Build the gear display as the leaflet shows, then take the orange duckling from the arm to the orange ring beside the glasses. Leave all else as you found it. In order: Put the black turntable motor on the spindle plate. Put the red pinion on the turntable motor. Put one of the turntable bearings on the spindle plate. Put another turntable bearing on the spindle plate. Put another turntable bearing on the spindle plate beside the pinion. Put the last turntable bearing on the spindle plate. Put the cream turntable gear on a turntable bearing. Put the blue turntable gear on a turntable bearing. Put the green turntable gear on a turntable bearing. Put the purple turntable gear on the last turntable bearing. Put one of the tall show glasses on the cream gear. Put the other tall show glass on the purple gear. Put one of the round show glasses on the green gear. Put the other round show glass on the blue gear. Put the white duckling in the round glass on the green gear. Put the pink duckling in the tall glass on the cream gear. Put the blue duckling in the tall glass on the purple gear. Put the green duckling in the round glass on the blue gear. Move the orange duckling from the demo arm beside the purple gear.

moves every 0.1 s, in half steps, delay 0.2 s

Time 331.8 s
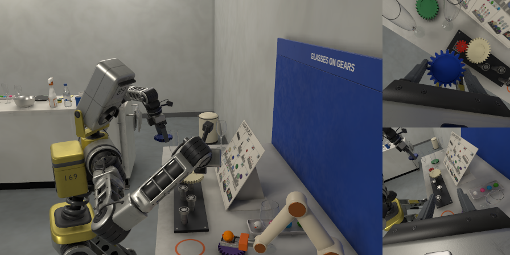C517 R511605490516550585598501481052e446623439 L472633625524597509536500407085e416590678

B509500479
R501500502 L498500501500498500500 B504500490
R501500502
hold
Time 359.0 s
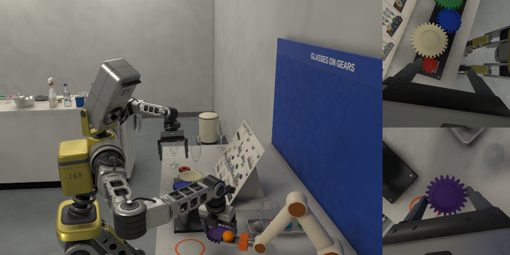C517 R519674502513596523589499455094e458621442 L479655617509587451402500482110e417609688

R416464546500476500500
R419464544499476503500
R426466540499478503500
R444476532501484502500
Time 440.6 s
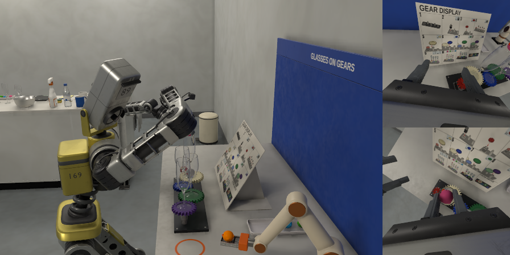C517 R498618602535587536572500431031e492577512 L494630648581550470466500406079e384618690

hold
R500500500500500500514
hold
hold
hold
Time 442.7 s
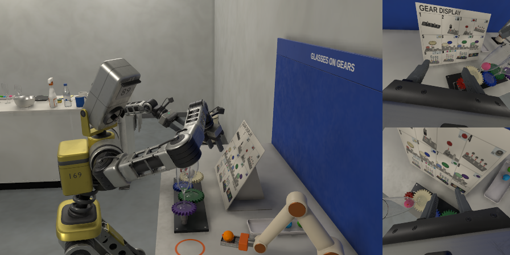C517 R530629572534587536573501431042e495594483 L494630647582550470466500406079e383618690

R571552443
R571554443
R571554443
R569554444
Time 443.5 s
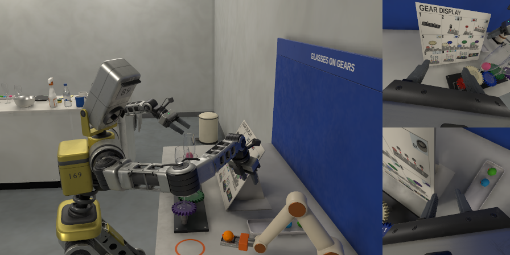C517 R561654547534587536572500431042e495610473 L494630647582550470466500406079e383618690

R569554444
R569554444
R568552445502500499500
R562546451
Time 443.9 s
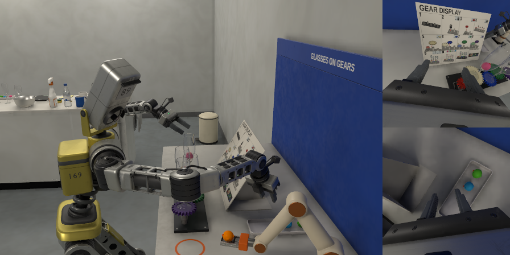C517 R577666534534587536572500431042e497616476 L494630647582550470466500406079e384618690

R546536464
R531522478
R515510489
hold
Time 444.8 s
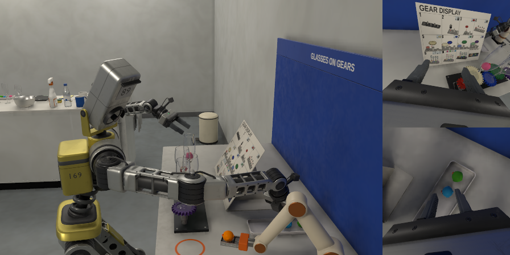C517 R588674525534586537572500431042e501622483 L494630647581550470466500406079e384618690

R509530508
R509538511
R507536508
R506530506
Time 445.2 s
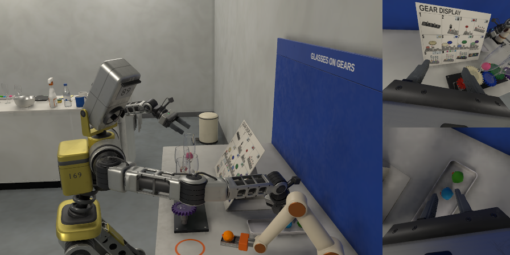C517 R590680526534586537572500431042e502625486 L494630647581550470466500406079e384618690

R504520502497500499500
R501512502
hold
R502502499
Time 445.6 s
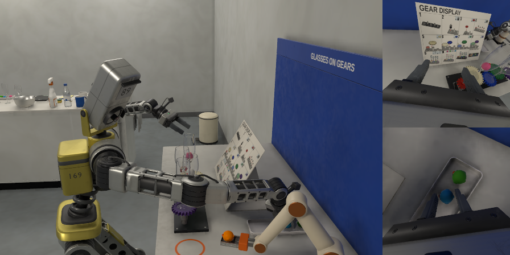C517 R590685527534587536573500431042e502627489 L494630647581550470466500406079e384618690

R502500499500500500497
hold
hold
R500500500500500500497
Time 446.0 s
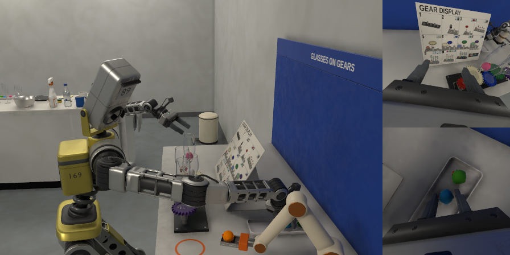C517 R590685527534587536572500431039e503627489 L494630647581550470466500406079e384618690

hold
R500500500500500500497
hold
R500500500500500500497
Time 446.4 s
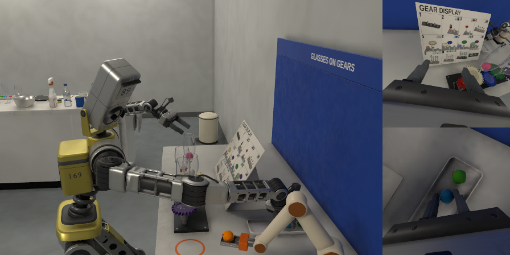C517 R590685527534587536572500431033e503627489 L494630647581550470466500406079e384618690

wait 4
R498490501
R494476501
R481458499502502499500 L501500502
R465446499
R444438500
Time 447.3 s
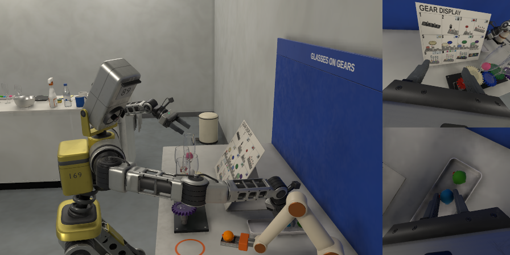C517 R589682527535587536572500431033e501624485 L494630648581550470466500406079e384618690

R429434501
R420434502
R419436503
R419436503
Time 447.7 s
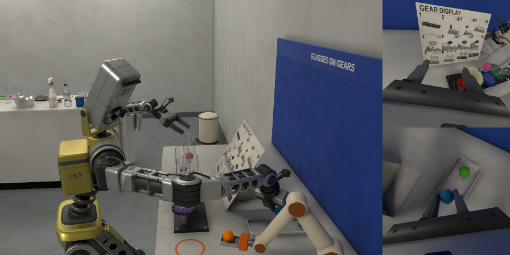C517 R576668527536586536572499430033e493617470 L494630648581550470466500406079e384618690

R420434505
R420434505e462478462
R420434502e466478469
R419436503
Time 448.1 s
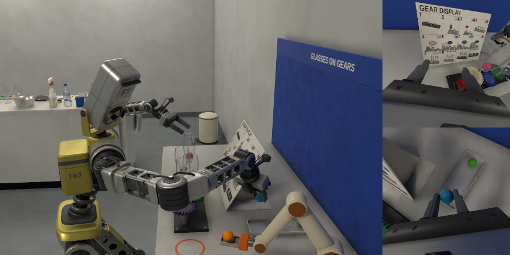C517 R559653528536586536572500430033e485612460 L494630648581550470466500406079e384618690

R420436505
R420434505
R420434505
R420434505
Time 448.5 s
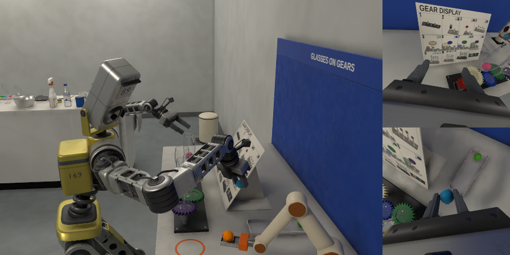C517 R541639529536586536572500430033e478610454 L494630648581550470466500406079e384618690

R420434505
R420436505
R417438504
R413442506e487476498
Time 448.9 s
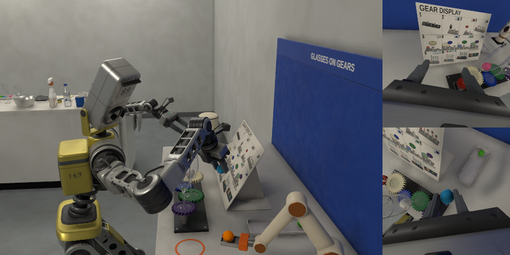C517 R523625530536586536572500430033e474607451 L494630648581550470466500406079e384618690

R412450507e488474500
R411462510e491478501
R414476510
R433488508
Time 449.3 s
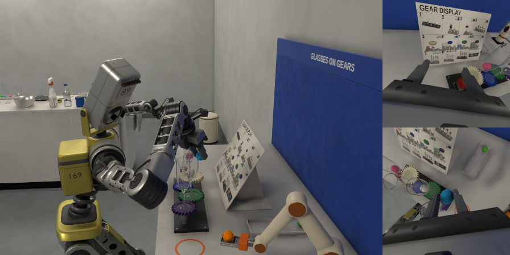C517 R504613531535586537572500430033e471602451 L494630648581550470466500406079e384618690

R455494505
R479498503
R494498501
hold
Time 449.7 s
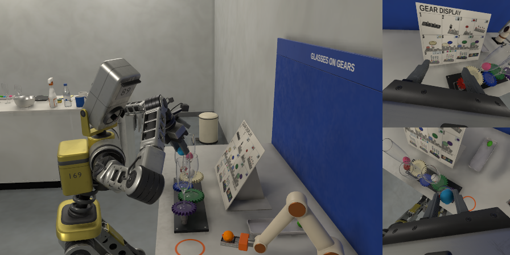C517 R491611532535586537572500431033e470601451 L494630648581550470466500406079e384618690

hold
hold
R500504504
R503508510
R505514513498500501500
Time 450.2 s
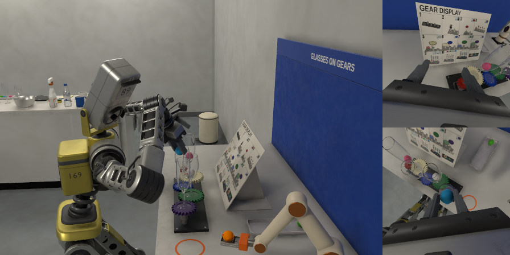C517 R491611533535586537572501431033e470601451 L494630648581550470466500406079e384618690

R506520515
R504522511
R501522506
R501518502
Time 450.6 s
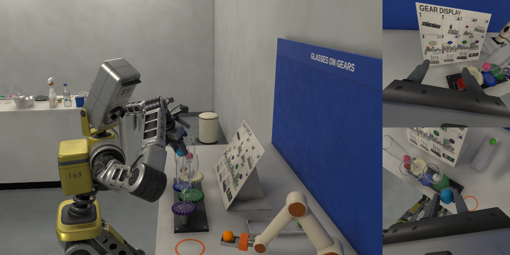C517 R492615535534587536572500431033e472600452 L494630648581550470466500406079e384618690

R500512500
hold
hold
hold
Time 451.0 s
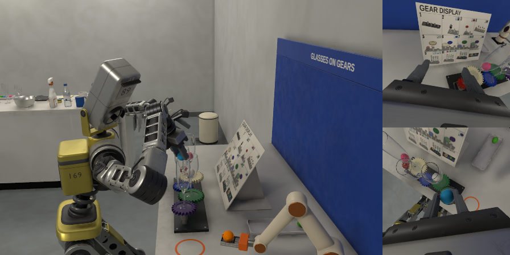C517 R492618536534587536572500431033e472602451 L494630648581550470466500406079e384618690

R500500500499500498512
hold
hold
hold
hold
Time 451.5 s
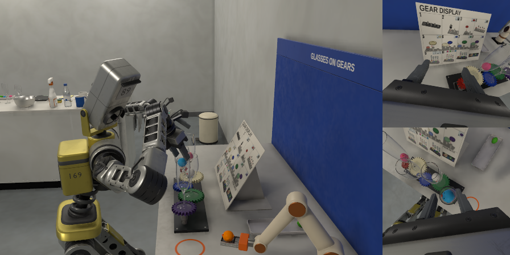C517 R492618536535587536572500431045e472601451 L494630648581550470466500406079e384618690

hold
R499490498
R500480496501500502500
R510474494
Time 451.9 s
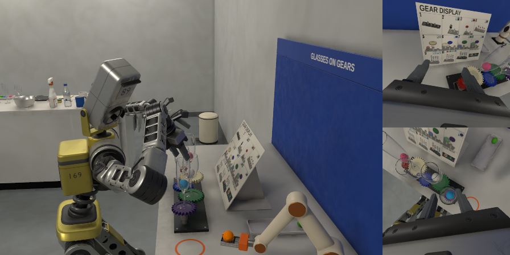C517 R492618536535587536572500431045e472601452 L494630648581550470466500406079e384618690

R530474492502502499497
R559490494502506496500
R582512494504506495500
R596532494504506495500e500520493
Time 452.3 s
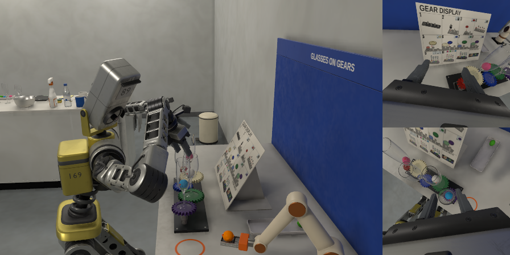C517 R497612534535586536571500430042e473601452 L494630648582550470466500406079e384618690

R600542493506508494500
R597550493506510494500
R595556492504508495500
R593558493503508494500
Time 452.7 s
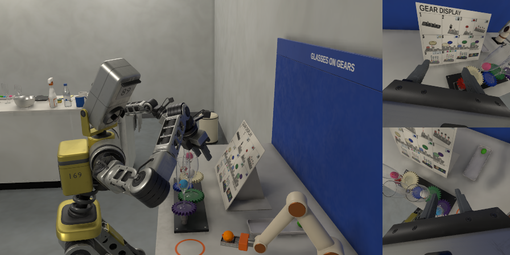C517 R517620533540584537567501426042e474606452 L494630648582550470466500406079e384618690

R593560493505508493500
R592560491505508493500
R592560491505508493500
R590562492506508494500e521508516
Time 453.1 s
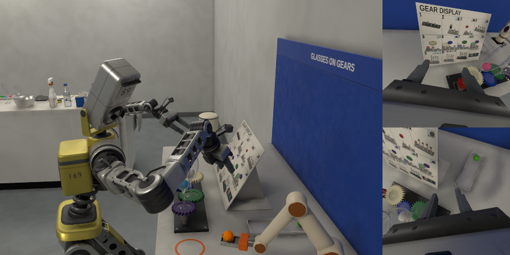C517 R538633531545581537563501422042e477610453 L494630648582550470466500406079e384618690

R592562491504508495500
R592560491503508494500
R591560494505508493500
R593560493505508493500
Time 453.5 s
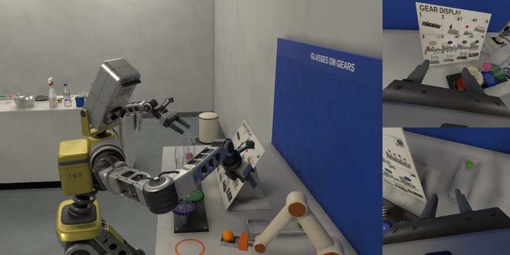C517 R558646529550578536558501419042e483612458 L494630648582550470466500406079e384618690

R592560491503508494500
R592560491503508494500
R590560492505508493500
R587558494505508493500
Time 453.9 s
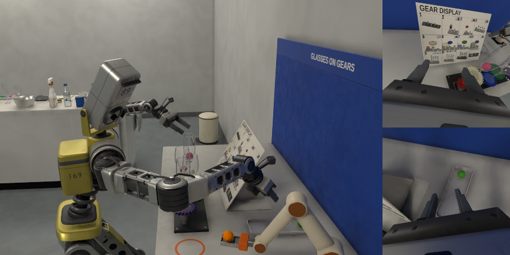C517 R578659527556575535553500415042e491617466 L494630648582550470466500406079e384618690

R579552494503508494500
R562540495501506495500
R540526498502504496500
R521512500 L499500498
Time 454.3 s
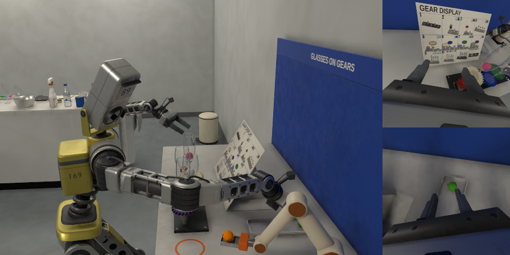C517 R596672526560572534549500413042e498624478 L494630648581550470466500406079e384618690

hold
hold
hold
hold
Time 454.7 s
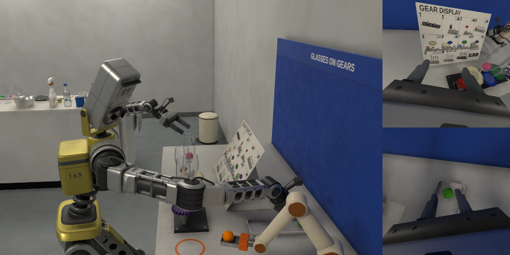C517 R600674525562571534548500412042e499625480 L494630647582550470466500406079e384618690

R505506501
R512516505
R517528509499500498500
R519536510
R518536508
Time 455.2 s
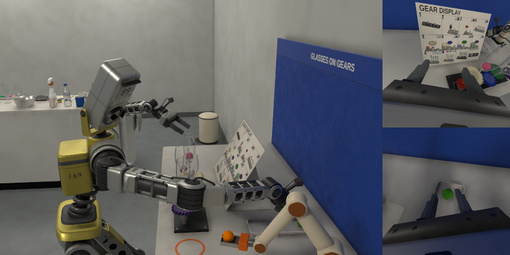C517 R601676526562571534548500412042e501627484 L494630647581550470466500406079e384618690

R515530505
R509520504
R504512502
hold
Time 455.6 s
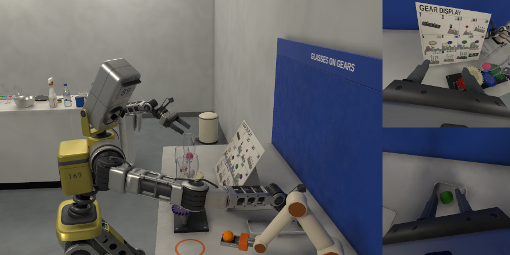C517 R605683528562571533548500412042e502632491 L494630648581550470466500406079e384618690

hold
R500500500500500500497
hold
R500500500500500500497
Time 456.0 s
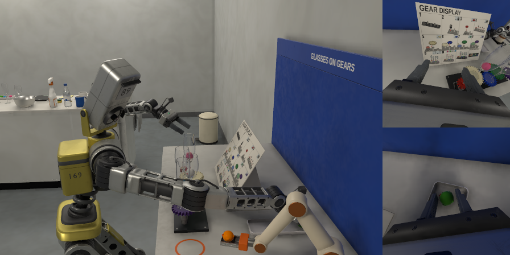C517 R605684528562571533548500412040e502632491 L494630647582550470466500406079e384618690

hold
R500500500500500500497
hold
R500500500500500500497
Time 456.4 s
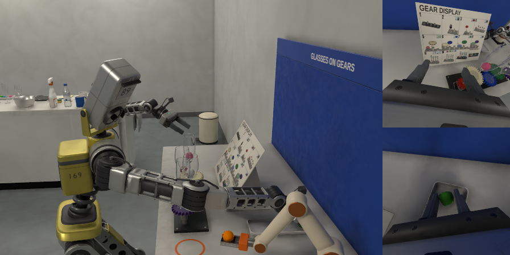C517 R605684528562571534548500412033e502632491 L494630647581550470466500406079e384618690

hold
hold
R500500500500500500497
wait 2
R497490499
R493478500
